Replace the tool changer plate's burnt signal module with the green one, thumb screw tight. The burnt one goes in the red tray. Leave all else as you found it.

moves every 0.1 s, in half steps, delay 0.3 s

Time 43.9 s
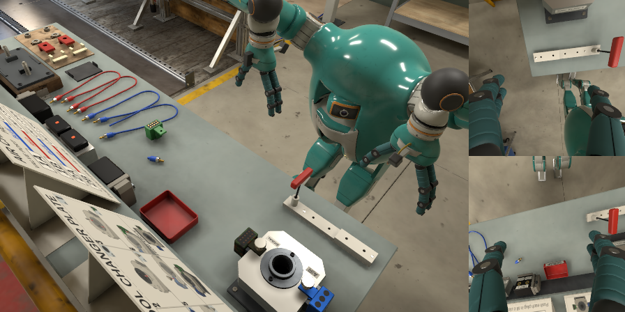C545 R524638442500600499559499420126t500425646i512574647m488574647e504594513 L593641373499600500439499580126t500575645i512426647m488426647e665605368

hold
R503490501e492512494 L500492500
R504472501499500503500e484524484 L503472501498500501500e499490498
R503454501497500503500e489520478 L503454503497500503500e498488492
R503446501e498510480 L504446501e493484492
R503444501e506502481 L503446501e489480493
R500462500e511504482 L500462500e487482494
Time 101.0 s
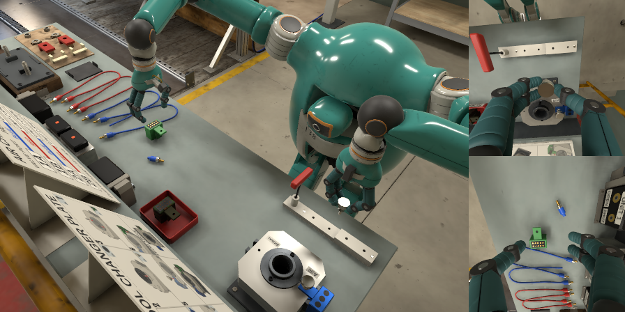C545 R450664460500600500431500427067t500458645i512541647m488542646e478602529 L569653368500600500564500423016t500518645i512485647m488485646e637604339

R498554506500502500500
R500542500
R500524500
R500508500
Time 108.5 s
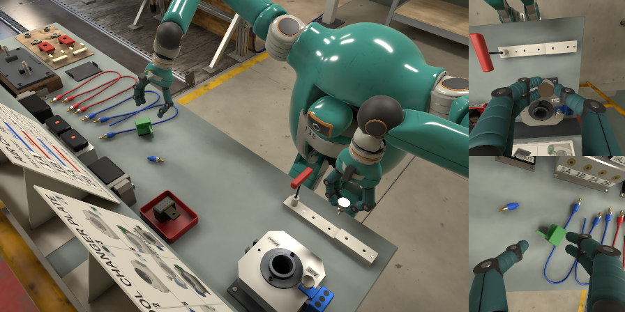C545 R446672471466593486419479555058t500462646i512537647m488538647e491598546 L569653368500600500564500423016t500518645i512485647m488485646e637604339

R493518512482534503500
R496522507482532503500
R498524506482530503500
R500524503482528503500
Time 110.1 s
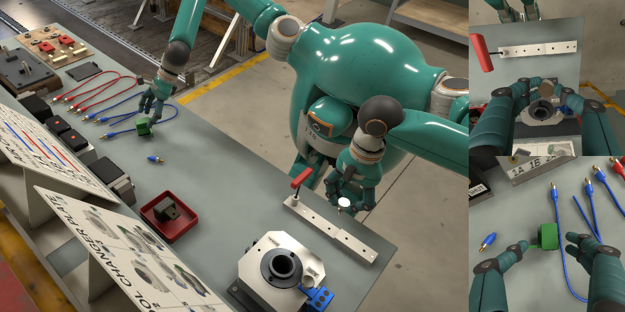C545 R440686476453586480462500592058t500462646i512537647m488538647e493599548 L569653368500600500564500423016t500518645i512485647m488485646e637604339

R491516495
hold
hold
hold
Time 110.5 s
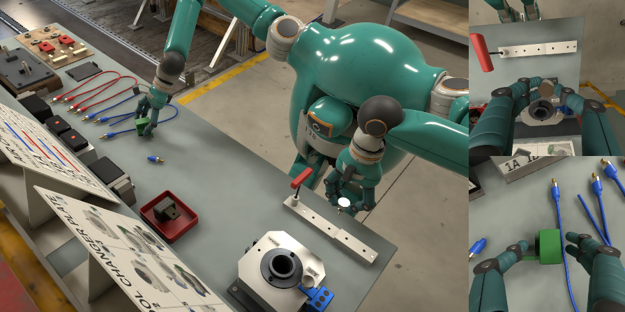C545 R437693474453586480462500592058t500462646i512537647m488538647e488601543 L569653368500600500564500423016t500518645i512485647m488485646e637604339

R500500500t500505500i500495500m500495500
hold
Rt500505500i500495500m500495500
Rt500506500i500495500m500495500
Rt500506500i500495500m500495500
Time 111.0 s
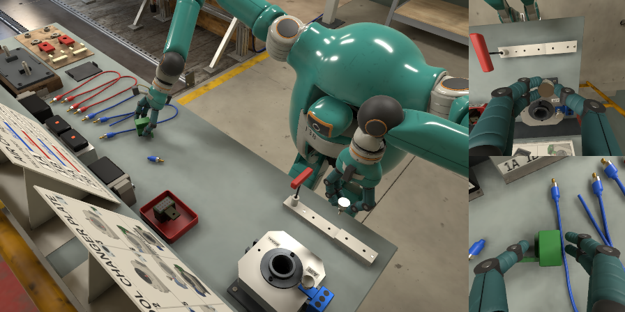C545 R436693474452586480462500592054t500464646i512535647m488536647e487601543 L569653368500600500564500423016t500518645i512485647m488485646e637604339

Rt500506500i500495500m500494500
Rt500506500i500495500m500494500
Rt500506500i500495500m500494500
Rt500501500i500495500m500494500
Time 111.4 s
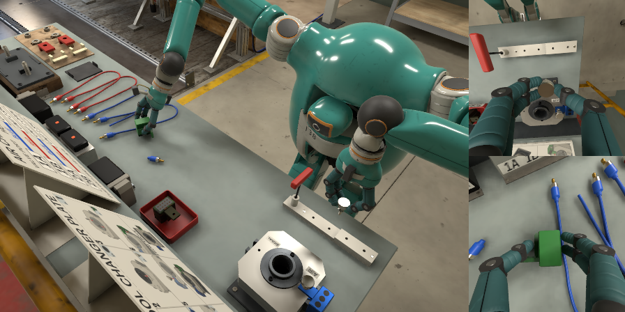C545 R436693474452586480462500592041t500471646i512529647m488530647e487601543 L569653368500600500564500423016t500518645i512485647m488485646e637604339

Rt500505498i500496499m500496499
Rt500514495i500491497m500490497
Rt500523491i500486495m500485494
Rt500523491i500484495m500483494
hold
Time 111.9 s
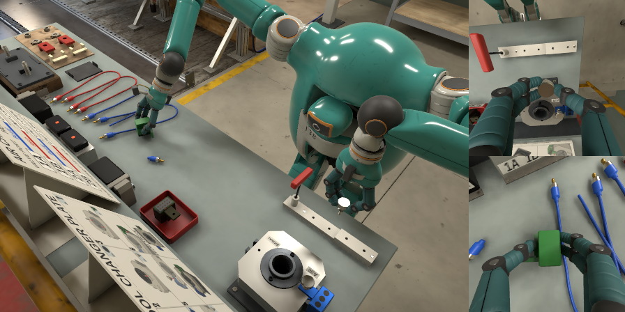C545 R436693474452586480462500592034t500474646i512525647m488525647e487601543 L569653368500600500564500423016t500518645i512485647m488485646e637604339

R500490500i500483495
R500472500
R504458498
R508456496503498497500
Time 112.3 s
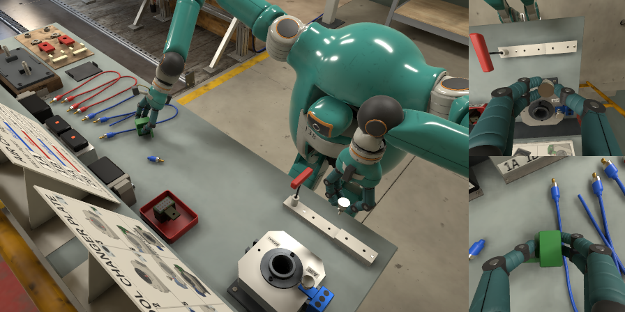C545 R436693474453586480462500592032t500476645i512525646m488525647e487601543 L569653368500600500564500423016t500518645i512485647m488485646e637604339

R513466490509496492500
R520480485516496484500
R527492481521496478500
R534498479525494476500
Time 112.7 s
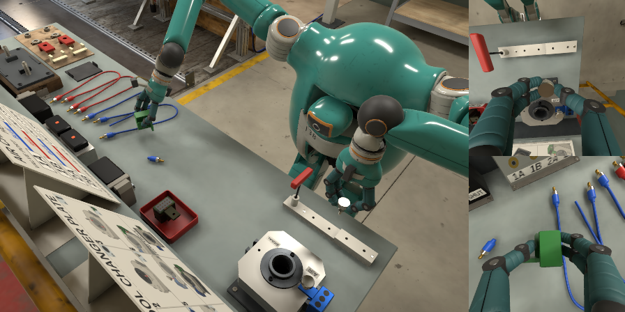C545 R438685474454587481461499592032t500476645i512525646m488525646e490600545 L569653368500600500564500423016t500518645i512485647m488485646e637604339

R538500477526492475500
R539500475525492474500
R539500475523492472500
R538502477523492472500
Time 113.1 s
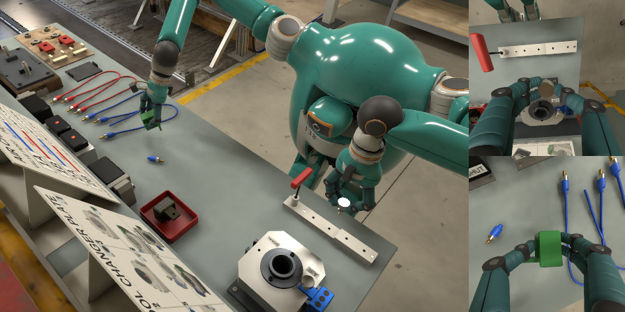C545 R444684470469595495456491590032t500476645i512525646m488525646e485601540 L569653368500600500564500423016t500518645i512485647m488485646e637604339

R538502477523492472500
R538502477523492472500e467510436
R539502475523492472500
R537502474522492471500
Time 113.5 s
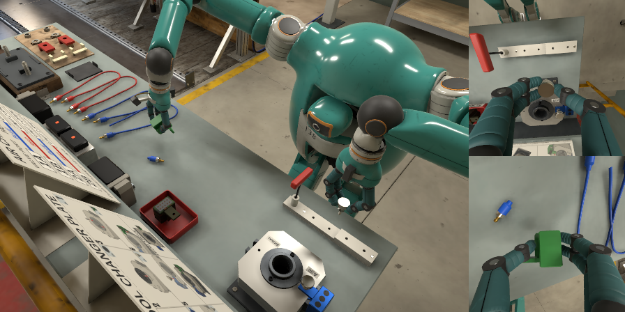C545 R453684465489599510449486585032t500476645i512525646m488525647e477605530 L569653368500600500564500423016t500518645i512485647m488485646e637604339

R538504477523494470500
R539502475520494470500
R538502477520492470500
R538504477520492470500
